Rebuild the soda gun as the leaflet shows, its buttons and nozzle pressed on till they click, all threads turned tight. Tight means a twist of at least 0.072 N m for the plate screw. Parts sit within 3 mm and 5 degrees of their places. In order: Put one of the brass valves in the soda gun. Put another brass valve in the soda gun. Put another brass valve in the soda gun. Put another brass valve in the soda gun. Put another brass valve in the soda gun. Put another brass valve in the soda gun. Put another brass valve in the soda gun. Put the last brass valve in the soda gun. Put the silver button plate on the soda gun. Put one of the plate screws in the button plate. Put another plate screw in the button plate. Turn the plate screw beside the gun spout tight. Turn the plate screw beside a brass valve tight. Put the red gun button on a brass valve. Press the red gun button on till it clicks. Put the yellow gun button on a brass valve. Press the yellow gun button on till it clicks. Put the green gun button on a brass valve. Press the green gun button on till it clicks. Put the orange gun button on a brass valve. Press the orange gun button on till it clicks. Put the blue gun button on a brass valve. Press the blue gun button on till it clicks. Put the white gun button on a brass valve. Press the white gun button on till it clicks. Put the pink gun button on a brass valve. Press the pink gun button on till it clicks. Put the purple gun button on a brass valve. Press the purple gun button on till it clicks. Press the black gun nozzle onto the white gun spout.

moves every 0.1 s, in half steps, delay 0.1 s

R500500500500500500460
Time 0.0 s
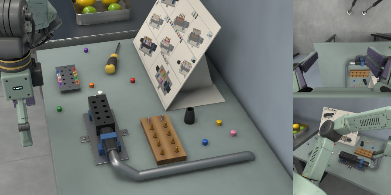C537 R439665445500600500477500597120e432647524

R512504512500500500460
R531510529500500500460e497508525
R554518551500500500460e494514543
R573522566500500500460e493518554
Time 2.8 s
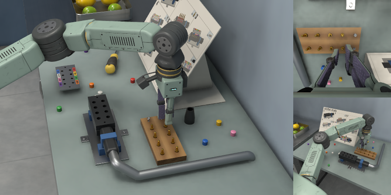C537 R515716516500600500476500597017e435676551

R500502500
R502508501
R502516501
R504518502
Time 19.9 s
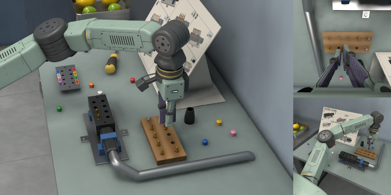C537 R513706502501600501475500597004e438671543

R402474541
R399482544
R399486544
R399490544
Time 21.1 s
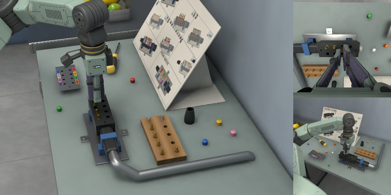C537 R466703522500600500475500597004e401669578

hold
R502502501
R502506501
R500510500
R500512500
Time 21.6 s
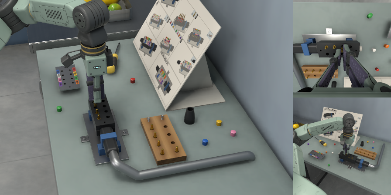C537 R466704522500600500475500597004e400669578

R499512502
R499512502
R500512500
R500510500
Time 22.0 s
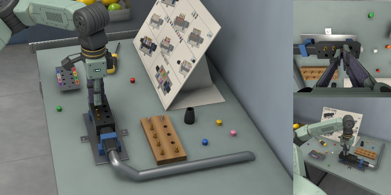C537 R466706523500600500475500597004e400670579

R500510500
R500510500
hold
R500502500
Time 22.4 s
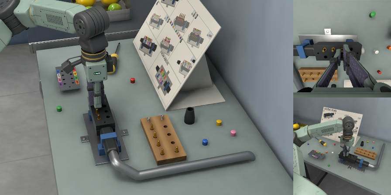C537 R466708523500600500475500597004e400671579

hold
hold
R500500500500500500510
R500500500500500500506
hold
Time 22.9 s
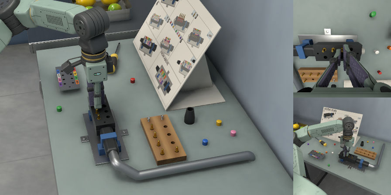C537 R466709523500600500475500597007e400671579

hold
R501490498
R503470497
R524460487500500500506
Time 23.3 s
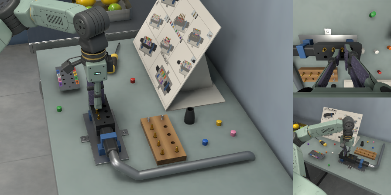C537 R466707522500600500475500597012e400671579

R551466470
R577482456
R592494447
R597504445
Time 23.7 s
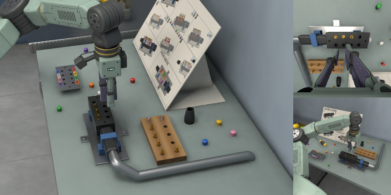C537 R478701516499600500475500597018e409667572

R601508442
R601510442
R601510442
R598514443
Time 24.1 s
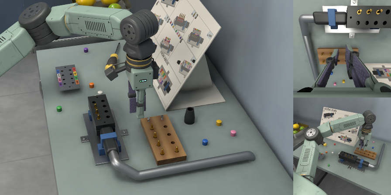C537 R498703505499600500475500597018e426667557

R599520441
R591530449
R574542459
R552546473
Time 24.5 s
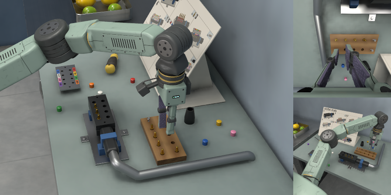C537 R517707494499600500475500597018e440669538

R529546485
R513536495
hold
hold
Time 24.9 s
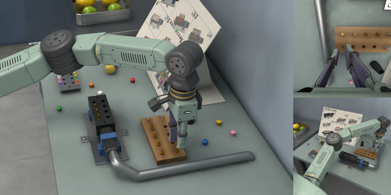C537 R522715491499600500475500597018e444674531

hold
R500510500
R500520500
R500522500
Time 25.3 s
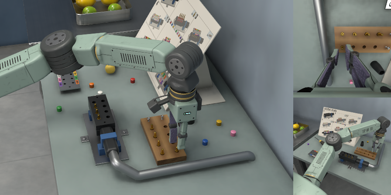C537 R522716491500600500475500597018e444674532

R500516500
R500510500
R500506500
hold
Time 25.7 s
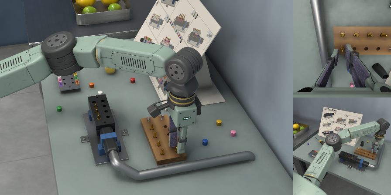C537 R522719491500600500475500597018e444676533

R500502500500500500482
hold
hold
hold
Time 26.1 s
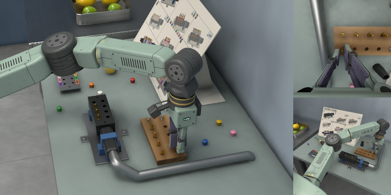C537 R522720491500600500475500597008e444676533

hold
hold
hold
hold
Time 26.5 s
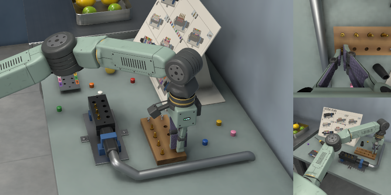C537 R522720491500600500475500597005e444676533

R500496500
R499474502
R497452503
R484436510
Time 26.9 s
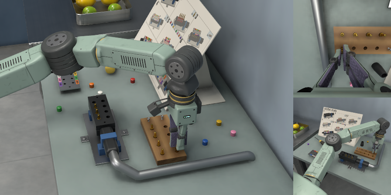C537 R522717491500600500475500597004e444676533

R467438520
R443446538
R425458550
R415472556
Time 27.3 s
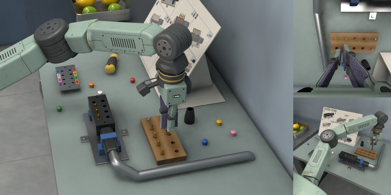C537 R514705496501600501475500597004e440669538

R412482559
R409488560
R408488562
R409490560
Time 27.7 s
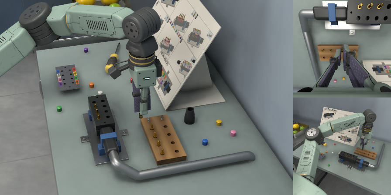C537 R496701508501600500475500597004e427666556

R410490558
R410494558e419496562
R412496559
R422502552
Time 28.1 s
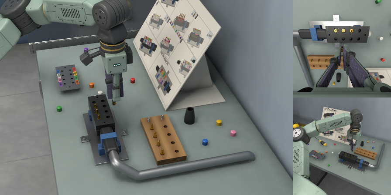C537 R477699520501600500475500597004e411666571

R434510545
R456520530
R475526517
R490518507
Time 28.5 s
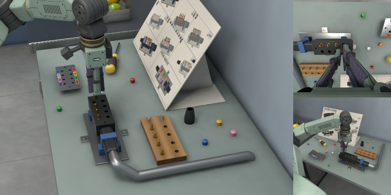C537 R466701528501600500475500597004e397668579

R497508501
hold
hold
R500502500
R499506502
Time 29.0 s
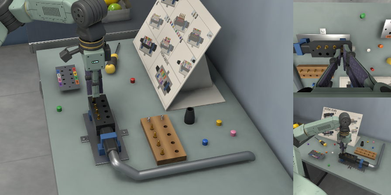C537 R465703528500600500475500597004e396669580

R499510502
R500512500
R500512500
R500512500
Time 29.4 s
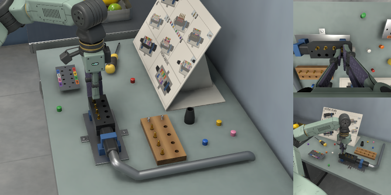C537 R465705529500600500475500597004e396670581

R500512500
R500510500
R500510500
R500508500
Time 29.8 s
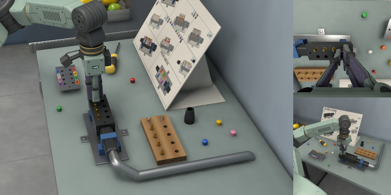C537 R465708529500600500475500597004e396672581

R500506500
hold
hold
hold
R500500500500500500510
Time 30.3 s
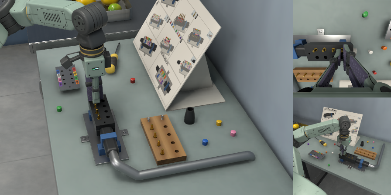C537 R465709529500600500475500597004e396672582

R500500500500500500506
hold
hold
R503490499
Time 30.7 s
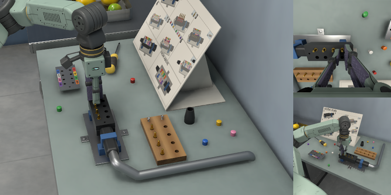C537 R465709529500600500475500597012e396672582

R505474498
R524466491500500500506
R558474478
R587490467
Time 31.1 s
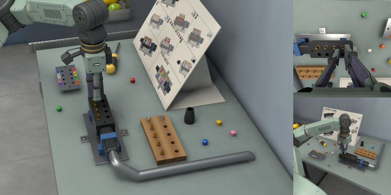C537 R466704528500600500475500597013e398670580

R605502462
R610512460
R611520458
R601530462
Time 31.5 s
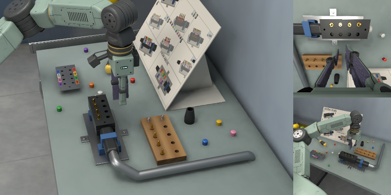C537 R486704521499600500475500597018e415669569

R586538469
R563544478
R536544488
R515534496
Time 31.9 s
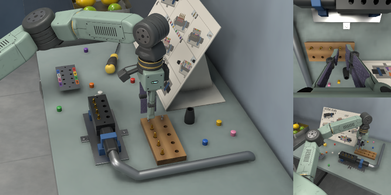C537 R504711514499600500475500597018e428672558

R505518498
hold
hold
hold
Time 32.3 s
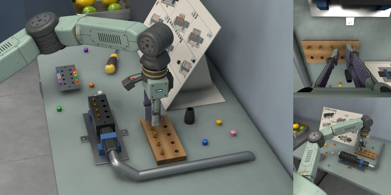C537 R506715513500600500475500597018e430674557

R500510500
R500518500
R501522503
R501516503
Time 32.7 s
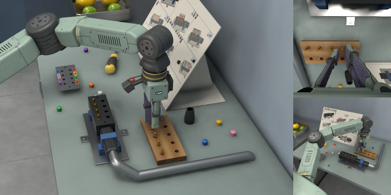C537 R506718513500600500475500597018e429675558

R500512500
hold
R500504500
hold
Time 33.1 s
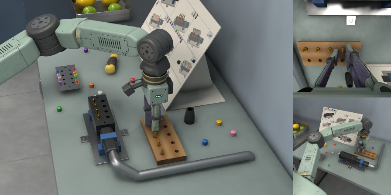C537 R506720513500600500475500597018e429676558

R500500500500500500482
hold
hold
hold
hold
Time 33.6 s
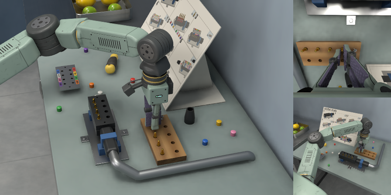C537 R506720513500600500475500597006e429676558

hold
hold
hold
R500488500
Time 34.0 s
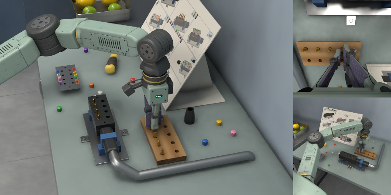C537 R506720513500600500475500597005e429676558

R500468500
R494450499
R483444499
R463446499
